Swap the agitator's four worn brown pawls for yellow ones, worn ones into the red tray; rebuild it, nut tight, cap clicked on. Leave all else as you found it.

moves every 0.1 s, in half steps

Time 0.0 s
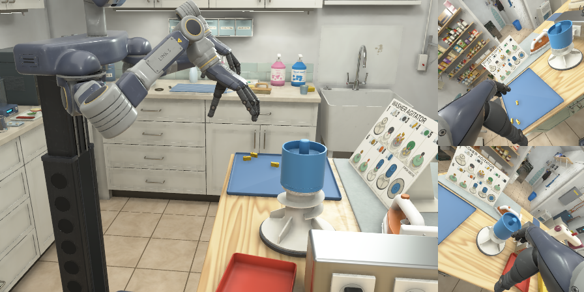C520 R509572511500600500598500482096t515488623i521606624m504606625r487607622l472604602e442556459 L500563606500600500402500518096t515512623i521394624m504394625r487393622l472396602e482553676

R498498500 L498498500
R498494500 L498494500
R496482500e502482500 L496482500e500484500
R496464500e500466500 L496464500e500466500
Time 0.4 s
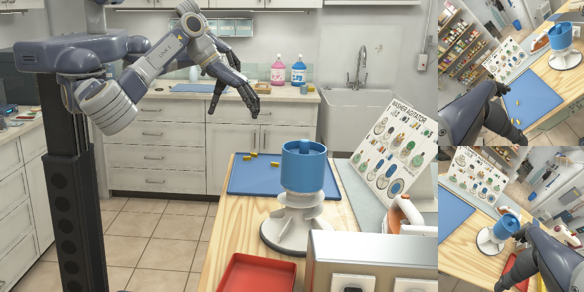C520 R509569511500600500598500482096t515488623i521606624m504606625r487607622l472604602e442554459 L500560606500600500402500518096t515512623i521394624m504394625r487393622l472396602e483551676

R496452500e502458502 L496452500e500456500
R496452500e504458502 L496452500e502458498
R498454502e502456502 L498454500e502458498
R498460500e502462502 L498460500e502462498
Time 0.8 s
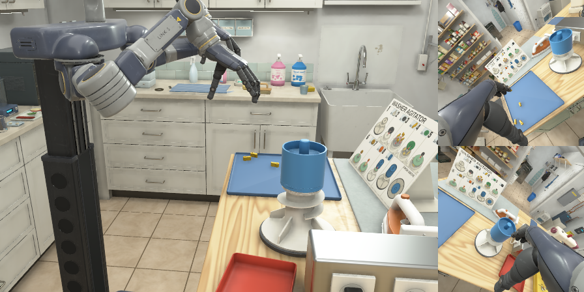C520 R509559511500600500598500482096t515488623i521606624m504606625r487607622l472604602e442544459 L500550605500600500402500518096t515512623i521394624m504394625r487393622l472396602e483541676

R498462500e502464500 L498462502e500464500
R498466500e500464500 L498466502e498466502
R498478500e498472498 L496478500e498476504
hold
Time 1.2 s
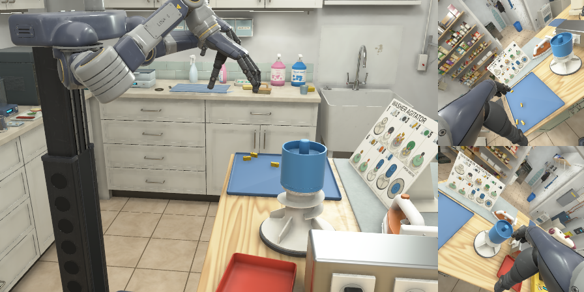C520 R509553511500600500598500482096t515488623i521606624m504606625r487607622l472604602e442537459 L500544606500600500402500518096t515512623i521394624m504394625r487393622l472396602e482534676

hold
hold
hold
hold
Rm500499500
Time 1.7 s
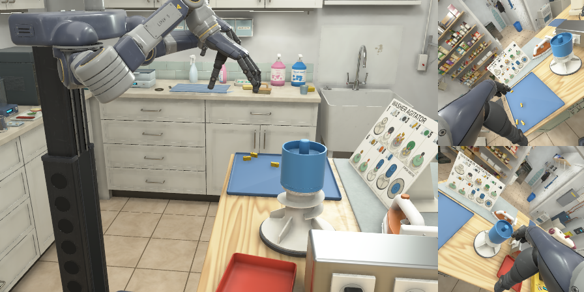C520 R510553511500600500598500482096t515488623i521606624m504606625r487607622l472604602e442537459 L500544606500600500402500518096t515512623i521394624m504394625r487393622l472396602e482534676

Ri498500500m500488501r500494501l500499500
Ri496500500m500457488r500467498l502482507
Ri495500500m502442464r502438474l505451500 L498500500
Rm502455454r502444453l507437475
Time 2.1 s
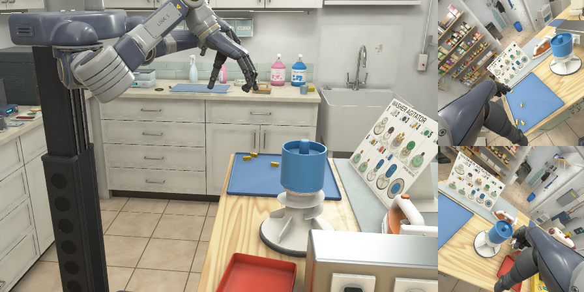C520 R509553511500600500598500482082t515488623i518606624m504565614r487572619l473584609e442537459 L500544606500600500402500518096t515512623i521394624m504394625r487393622l472396602e482534676

Ri498500500m502479464r503467451l505454453
Rr502492471l503482460
Rm500498493l500499479
Rm500499496l501500496
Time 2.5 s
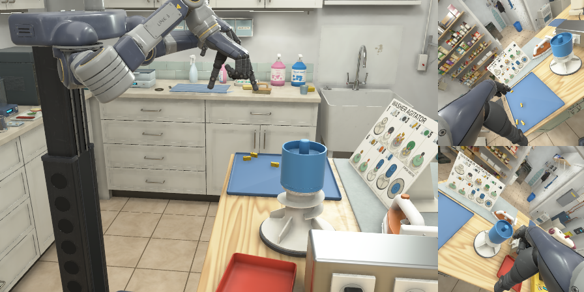C520 R509553511500600500598500482072t515488623i516605624m506544578r490539570l478538563e442537459 L500544606500600500402500518096t515512623i521394624m504394625r487393622l472396602e482534676

R497502494500498500500t500507501i499493501r500501496l501501496 L495500511t500493501i500507501m500508500r500508500l500505503e490500513
R498508480500496500500t500512501i499489501 L490506531t500489501i500512501m500512500r500512500l500509505e468504536
R499516458500492500500t500513501i500488501l500501498 L481512563t500488501i500513501m500512500r500512500e432510567
R500528434500486500500t500513500i500487500 L473520596t500487500i500512500m500512500r500512500l501510504e379520599
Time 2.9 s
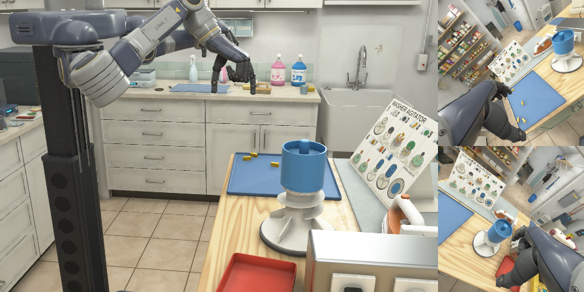C520 R510555506500600500599500485055t515499624i515595625m506543575r490540567l479539559e438540457 L499546613500600500402500518082t515502624i521406625m504404625r488404622l472403606e474535685

R500536415500482500500t500513500i500487500 L468524621t500488500i500511500m500512500r500512500l501510503e335532605
R500540403500478498500t500513500i500487500 L466526631t500487500i500511500m500512500r500512500l501509502e332560579
R500540403500478498500t500508500i500493500 L466528633t500487500i500511500m500512500r500512500l500513501e356590544
R503536413500482500500t500513499i501488499m500500498r500500498l500500499 L468530633t500496500i500502500m500501500r500506500l500506500e383604514
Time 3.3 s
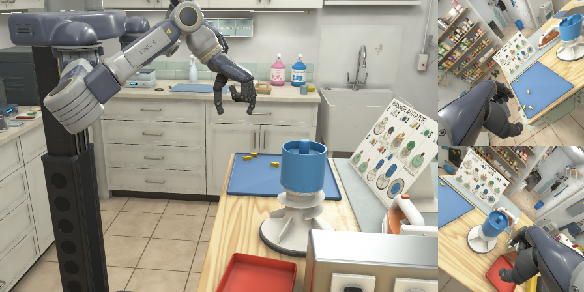C520 R510564486500600500600500500034t515513624i515580625m506543575r490540567l479539560e425553452 L492552640500600499402500519053t515487624i521419626m504419625r488418622l473416609e440548702

R504528433500486500500t499500500i500498500m500500499r500500499l501500500 L471528628t501480497i500510499m500505499r500505500l500506500e401598496
R503520455498492500500t500502500i500497500l501500500 L472526618t500498500i500504500m500505500r500504500l500503500e422576485
R499510476498496500500t501509499i501489499l501500500 L476520598t500498500m500505500e442554485
Rt502530493i503470492m500500497r500500498l500500498 L480514567502500500500t500499500i500502500m500501500
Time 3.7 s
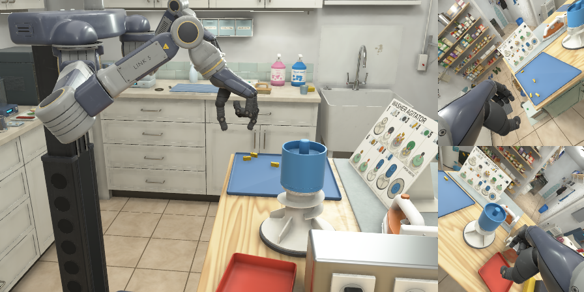C520 R511569475500600500600500508026t515518624i516574625m506543574r490540566l479539559e421556452 L486558666500600499402500518039t515479624i521426625m504424625r488424622l473422609e421566699

Rt500504500i500497500m500500501r500500501l499500500 L488506538t500502500i500500499m500501500
R498498500t499492502i498512502r500500501l500500501 L496502515i500500499
Rt499483503i498520504 L498500502i500499500
hold
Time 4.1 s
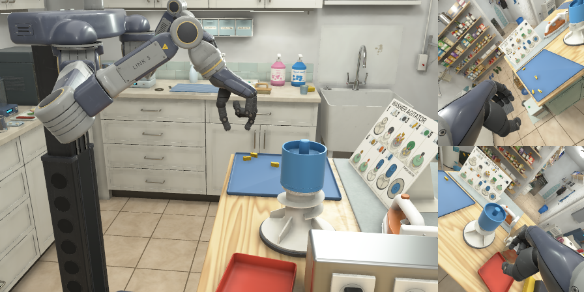C520 R511569475500600500600500508021t515521624i515573625m506543574r490540566l479539560e421556452 L485559671500600500402500519040t515480624i521426625m504425625r488425622l473423609e419569698

Rt500497500
hold
hold
R494496501 L494498501
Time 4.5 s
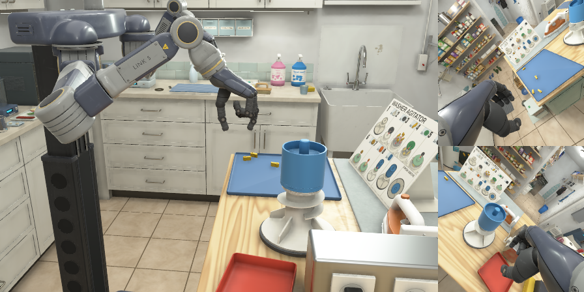C520 R511569475500600500600500508026t515518624i515576625m506543575r490540566l479539560e421556452 L485559671500600500402500518040t515480624i521426625m504425625r488425622l473423609e419569699

hold
R496498500
hold
hold
B502501501
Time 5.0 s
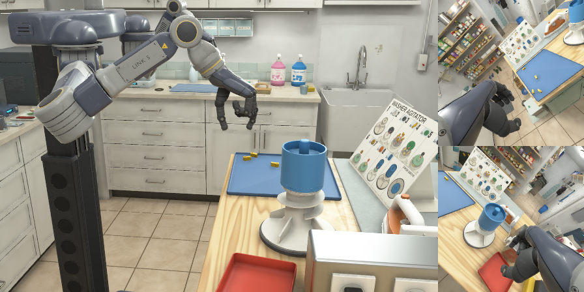C520 R511568475500600500600500508026t515518624i515576625m506543575r490540566l479539560e421556452 L485558671500600500402500518040t515480624i521426625m504425625r488425622l473423609e419569699

B510507503
B521515507
L507502505 B533523511
B541530514
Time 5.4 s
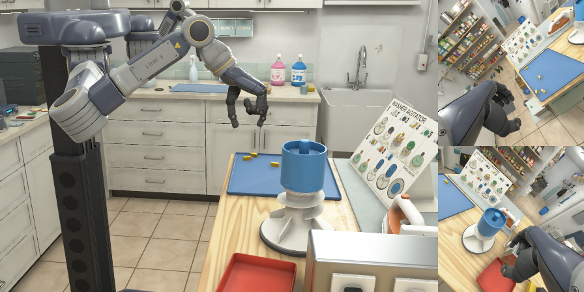C520 R520568480501600500600499510026t515518624i515576625m506543575r490540566l479539560e433556457 L490557676501600500401501517040t515481624i521426625m504425625r488425622l473423609e426569703

B546533515
B546533515
B542530514
B534525511
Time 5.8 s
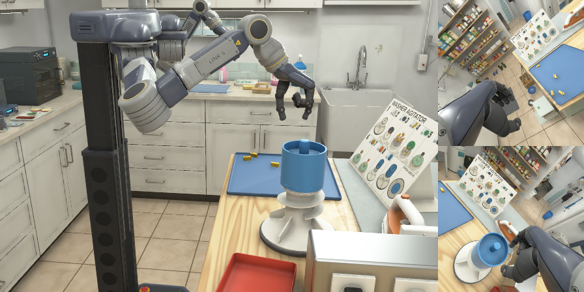C520 R550569499499600500599501514026t515518624i515576625m506543575r490540566l479539560e461556469 L512559692500600500401500512040t515480624i521426625m504425625r488425622l473423609e442568715

B523517508
B511508504
hold
hold
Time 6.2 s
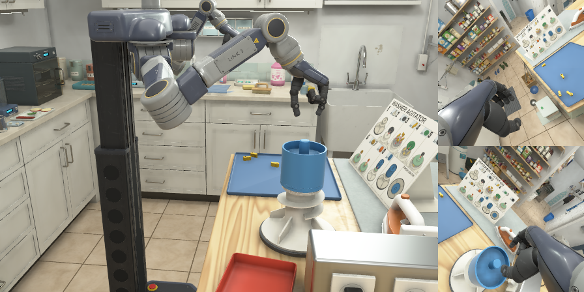C520 R557568504500600500599500516026t515518624i515576625m506543575r490540566l479539560e469556474 L515559697500600500401500510040t515481624i521426625m504425625r488425622l473423609e447569719

hold
hold
hold
hold
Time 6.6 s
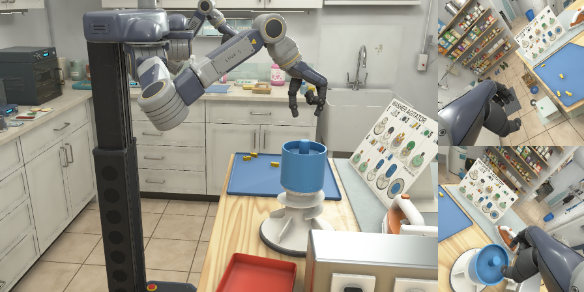C520 R557568503500600500599500516026t515518624i515576625m506543575r490540566l479539560e469556474 L515558696500600500401500511040t515481624i521426625m504425625r488425622l473423609e447568719

hold
hold
hold
R494522496
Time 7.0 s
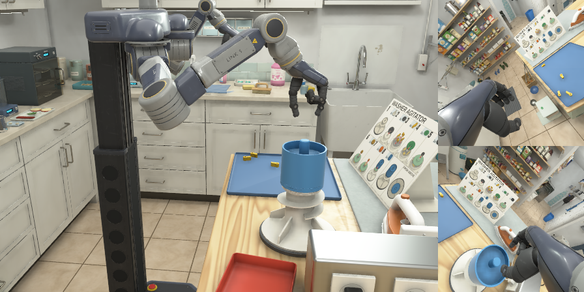C520 R557568504500600500599500516026t515518624i515576625m506543575r490540566l479539560e469556474 L515558697500600500401500511040t515481624i521426625m504425625r488425622l473423609e447568719

R496544494
R496548496
R496540498
R496522500
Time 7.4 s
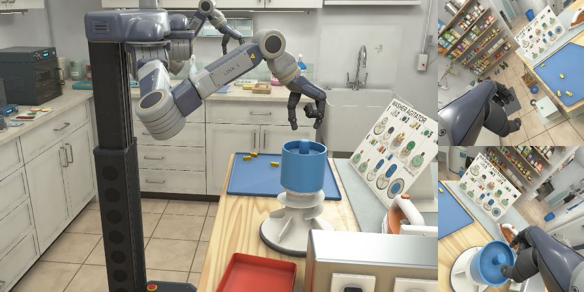C520 R556578503500600500599500516026t515518624i515576625m506543575r490540566l479539560e466563475 L515558697500600500401500511040t515481624i521426625m504425625r488425622l473423609e447568719

R496506500
hold
hold
hold
hold
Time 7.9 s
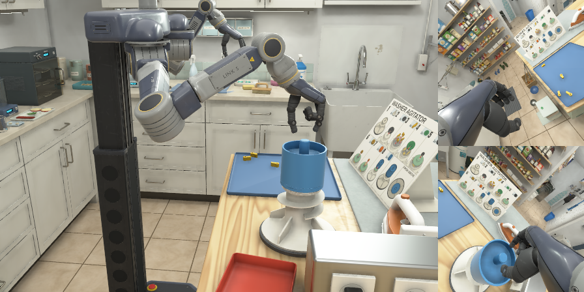C520 R556579503500600500599500516026t515518624i515576625m506543575r490540566l479539560e466564475 L515558697500600500401500511040t515481624i521426625m504425625r488425622l473423609e447568719

hold
R498500500
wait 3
R500512496
R500528494
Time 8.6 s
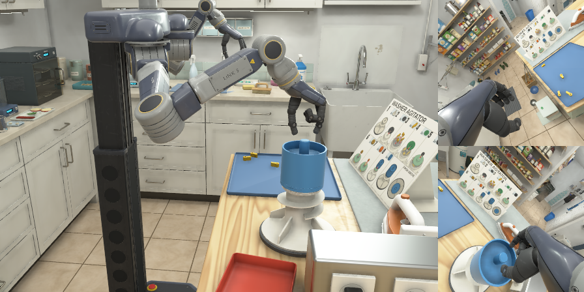C520 R557581502500600500599500516026t515518624i515576625m506543575r490540566l479539560e466564475 L515558697500600500401500511040t515481624i521426625m504425625r488425622l473423609e447568719

R498542494e488522504
R498548498t500505500i500496500e484526505
R498540500t500513500i500489500e488524506
R496526500t500513500i500489500e492516504
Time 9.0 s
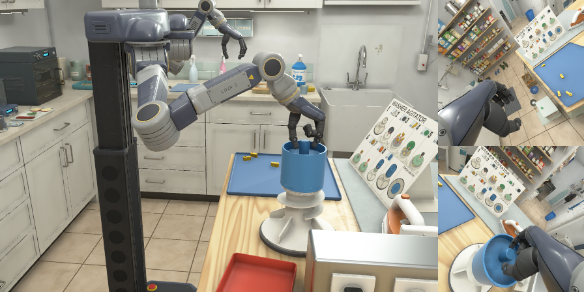C520 R557590502500600500599500516016t515526625i515570625m506543575r490540566l479539560e463570476 L515558697500600500401500511040t515481624i521426625m504425625r488425622l473423609e447568719

R496512500t500507500
R498504500t501504499i501496499m500500499r500500499l500500499
Rt502511496i502489496m500500497r500500497l500500498
Rt502519493i503482493l500500497
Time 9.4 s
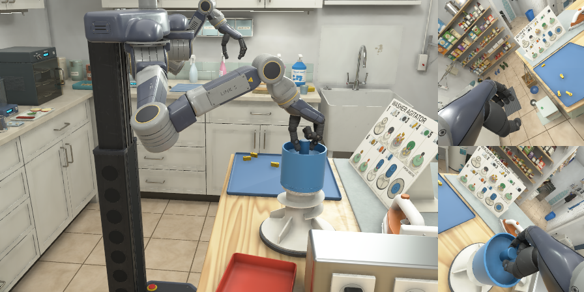C520 R557591502500600500599500516010t515529624i516565625m506543573r490540565l479539558e463571476 L515558697500600500401500511040t515481624i521426625m504425625r488425622l473423609e447568719

Rt502520493m500500497r500500497
Ri502482494m500500497r500500497l501500497
R498494500m500500497
R498478500m500500497r500500497l501501498
R498454500m500500497r500500497l500500498
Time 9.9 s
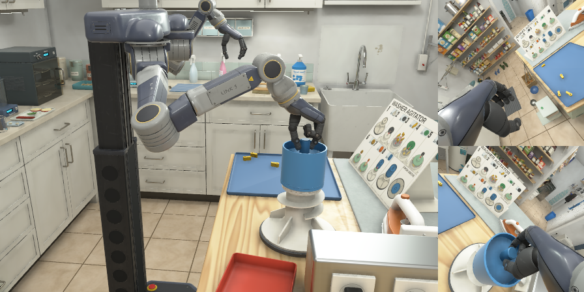C520 R557590502500600500599500516009t515530624i515565624m506543569r491540561l479539555e463570476 L515558697500600500401500511040t515481624i521426625m504425625r488425622l473423609e447568719

R498422502
R502402508m500500497r499501497l500500498e530438489
R517416527e544440496
R532446549m500500497l500501498e556458508
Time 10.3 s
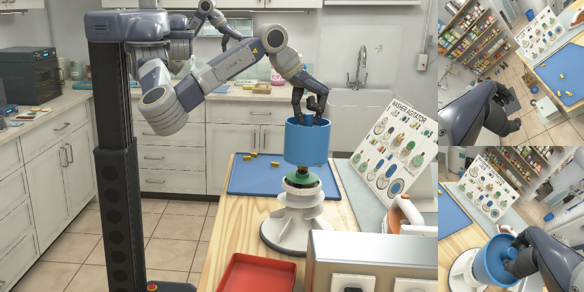C520 R558572504500600500599500516009t515530624i515565624m506543565r490541558l479540553e470559474 L515558696500600500401500511040t515481624i521426625m504425625r488425622l473423609e447568719

R551490572e563478517
R564530587m500501498r500501499l500501499e571494529
R562566586e561520534
R553590574e547538534
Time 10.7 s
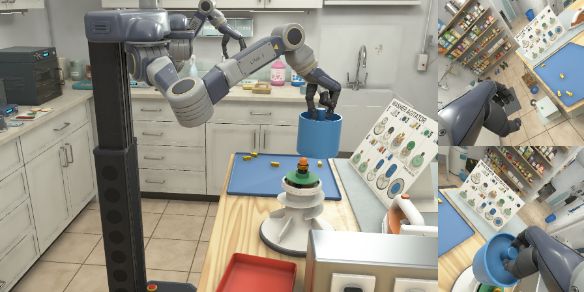C520 R571577522499600500599501516009t515530624i515565624m506544563r490541557l478541551e485557480 L516558697500600500401500510040t515481624i521426625m504425625r488425622l473423609e447568719

R543606560m500501500r500501499l500501499e533550533
R534614551e521556531
R528620541e511560532
R521624533e505560532
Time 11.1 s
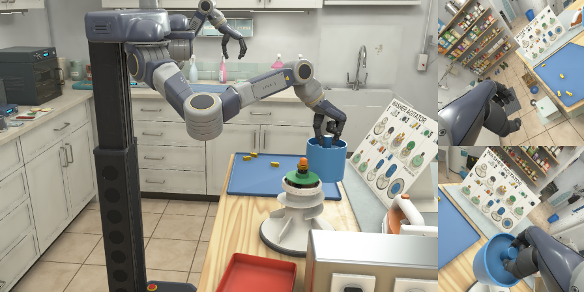C520 R580602534499600500599501516010t515530624i515565624m506545563r490542556l478542551e491568488 L515558697500600500401500511040t515481624i521426625m504425625r488425622l473423609e447568719

R519622527e501556530
R515610523e501550530
R507586514e497538522
R500562504t501514496i502486496r500501500e492528512
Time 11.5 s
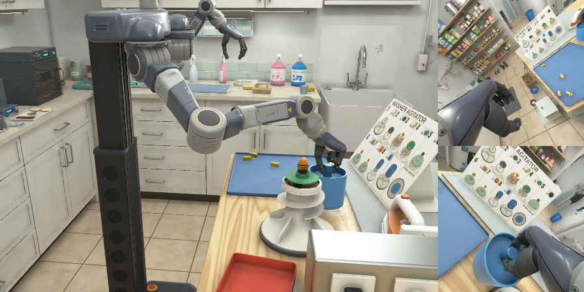C520 R584626539499600500599501516010t515530624i515565624m506545563r490542556l478542550e491579494 L515558697500600500401500511040t515481624i521426625m504425625r488425622l473423609e447568719

R498540498t500505499i501495499r500501500e492518506
R496522498t500499500i500501500r500499500
R496510498t500498500i500502500r500499500
Rt500497500i500503500
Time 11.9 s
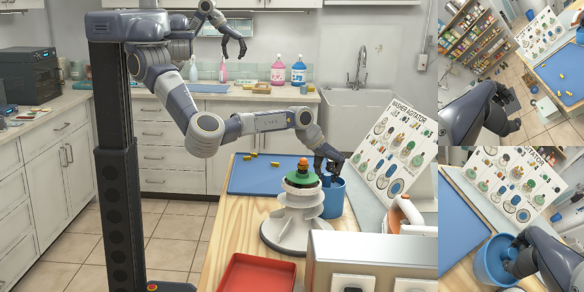C520 R584632539500600500599500516013t515528624i515567625m506545563r490542556l478542550e490581495 L515558697500600500401500510040t515481624i521426625m504425625r488425622l473423609e447568719

Rt500496500i500504500
Rt500492500i500506500m500499505r500498503l501498502
Rm500500506r500499506l501498505
Rm500500506r500499505
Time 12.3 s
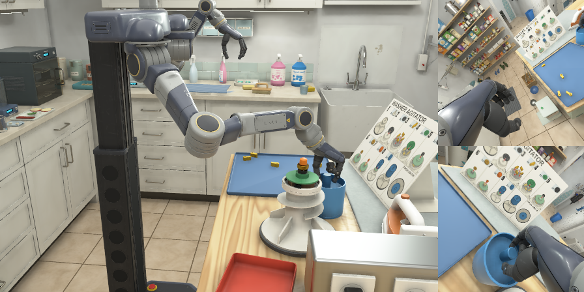C520 R584632539500600500599500516022t515521624i515573625m506544567r490540559l479540552e490581495 L515558697500600500401500511040t515481624i521426625m504425625r488425622l473423609e447569719

R498494498m500500506r500500503l500499506
R498478498i500501501m500499505r500500502
R496458496500502498500t500503501i500497501m500499504r500500505l500500504
R485434483500514498500t500504500i500498500r500500504
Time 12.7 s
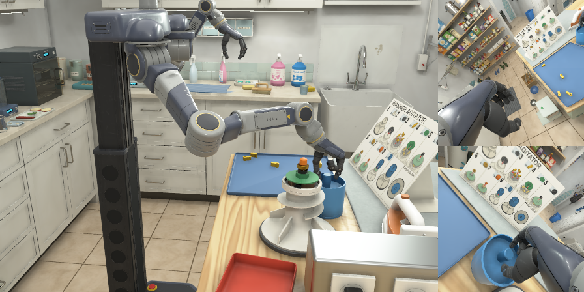C520 R584628539500600500599500515024t515520624i515574626m506544573r490540563l478539558e490580494 L515558697500600500401500511040t515481624i521426625m504425625r488425622l473423609e447569719

R473416465502530500500t501511498i501490498m500500499r500500501l501500499e489472474
R456412444502548502500t500503499i500496499m500500501r500500501l501500500e481472469
R441418424500564502500t501509498i501489498m500500499r500500499l500500499e475478469
R437420417500570500500t500499501i500500501m500500501r500500501l500500501e477478473
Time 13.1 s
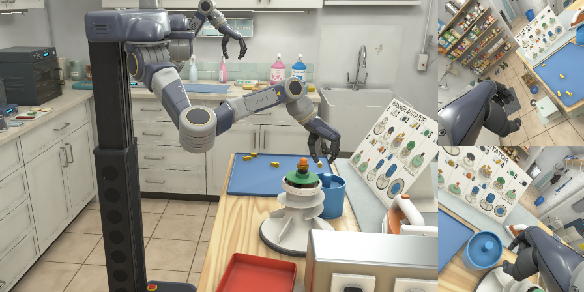C520 R575610527500600501598500481013t515527623i516567624m506543573r490540565l479539559e486575487 L515558697500600500401500511040t515481624i521426625m504425625r488425622l473423609e447569719

R437420417500572500500t499496501i499504501m500500501e483474477
R437428419500570502500e489474482
R441440424500564502500e493476486
R449464434498554502500i500501500e492484488
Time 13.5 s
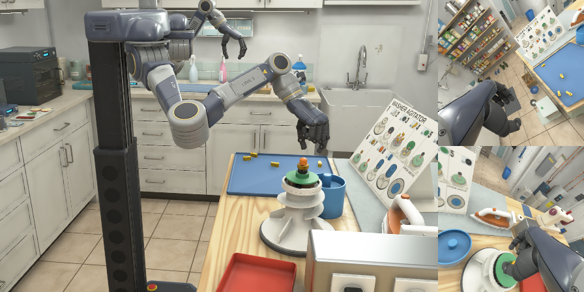C520 R562594510501600501576500435018t515524624i515570625m506543574r490540566l479539559e481570483 L515558697500600500401500510040t515481624i521426625m504425625r488425622l473423609e447568719

R460488448498540502500t500499500e490494492
R475508469500522502500
R487522487
R496518496
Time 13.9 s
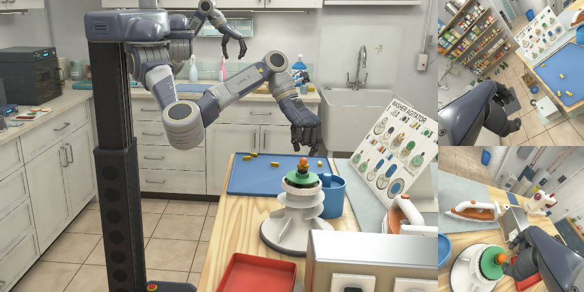C520 R557595502501600501562500422018t515523624i515570625m506543574r490540566l479539559e478571482 L515558697500600500401500511040t515481624i521426625m504425625r488425622l473423609e447568719

hold
hold
hold
hold
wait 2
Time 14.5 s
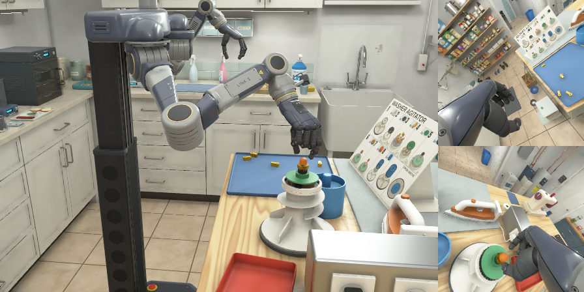C520 R557596502500600500562500422018t515523624i515570625m506543574r490540566l479539559e478572482 L515558697500600500401500511040t515481624i521426625m504425625r488425622l473423609e447568719

R496510500
R496522500t501503500i500496500
R496526500t501504500
R496524500t500504500i500495500
